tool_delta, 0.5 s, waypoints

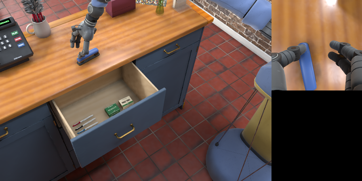R -296 956 1025, -45 89 -11, -43 -10 90, 56, tips 0 -38 175, 15 41 178, -15 41 178. Camera 1339, 1 78 62, 100 -1 0

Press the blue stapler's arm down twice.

R505509487495498497512t500489505i500500500m500500500
